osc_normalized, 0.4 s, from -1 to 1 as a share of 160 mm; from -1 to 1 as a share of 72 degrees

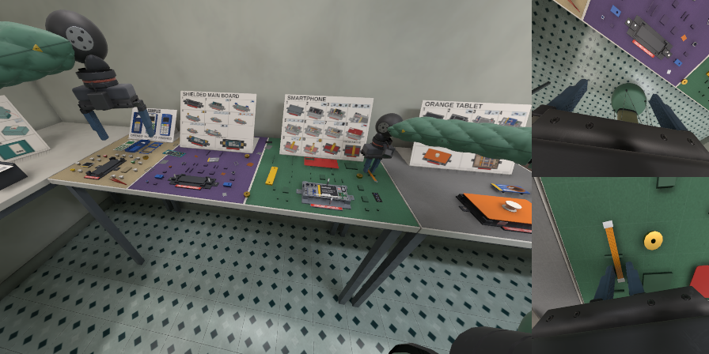R 710 -592 18, 0 0 -100, 18 98 0, 21. L 670 283 279, 0 0 -100, 0 -100 0, 110. Base. Camera 146 -17 487, 78 -14 -62, -17 -98 0

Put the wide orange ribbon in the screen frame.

[-0.138, 0.026, 0.080, 0.000, 0.000, 0.000, 0.62, 0.000, 0.000, 0.000, 0.000, 0.000, 0.000, -1.00, 0.000, 0.000, 0.000]
